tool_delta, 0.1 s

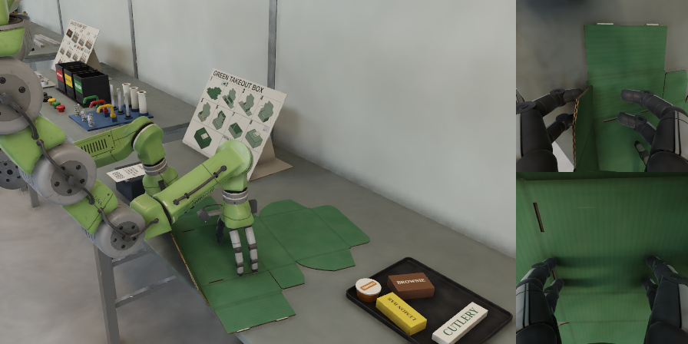R -43 707 1045, 1 100 1, -39 -1 92, 126, tips 19 -73 145, 18 72 146, -18 71 146, -18 -71 147. L -219 689 1201, 21 96 19, 93 -25 27, 46, tips 18 31 130, 18 -31 130, -18 -31 131, -18 31 131. Base. Camera 1522, 1 42 91, 100 -1 0

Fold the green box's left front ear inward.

R505497519500501499488t499504502i500498501m500499501r500501500 L495513503498495518499t500500500i500501500m500500500r500500500 B500500500
